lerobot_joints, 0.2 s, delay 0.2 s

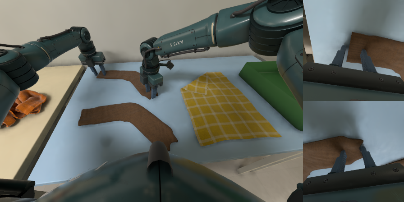R joints 113 -2 -127 72 -54 64 -67, 504 29 814, 2 1 -100, -81 -58 -3, 41. L joints 91 30 -94 39 94 -81 11, 654 334 816, 13 -2 -99, 3 -100 3, 41. Torso joints 251. Base. Head 3 47. Camera 108 4 1179, 68 4 -73, 5 -100 0
{"right_j1.pos": 112.8, "right_j2.pos": -2.1, "right_j3.pos": -126.7, "right_j4.pos": 72.0, "right_j5.pos": -54.0, "right_j6.pos": 64.2, "right_j7.pos": -67.1, "right_grip.pos": 37, "left_j1.pos": 91.1, "left_j2.pos": 29.8, "left_j3.pos": -94.5, "left_j4.pos": 38.9, "left_j5.pos": 93.9, "left_j6.pos": -80.8, "left_j7.pos": 10.6, "left_grip.pos": 37, "t1.pos": 250.9, "forward.pos": 0.0, "left.pos": 0.0, "turn_left.pos": 0.0, "pan.pos": 3.0, "tilt.pos": 46.9}

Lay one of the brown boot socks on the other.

{"right_j1.pos": 112.4, "right_j2.pos": -2.2, "right_j3.pos": -126.9, "right_j4.pos": 71.8, "right_j5.pos": -54.2, "right_j6.pos": 64.0, "right_j7.pos": -67.1, "right_grip.pos": 37, "left_j1.pos": 90.8, "left_j2.pos": 29.5, "left_j3.pos": -94.4, "left_j4.pos": 38.4, "left_j5.pos": 93.8, "left_j6.pos": -80.6, "left_j7.pos": 10.4, "left_grip.pos": 37, "t1.pos": 250.4, "forward.pos": 0.1, "left.pos": 0.0, "turn_left.pos": 0.0, "pan.pos": 3.0, "tilt.pos": 46.9}
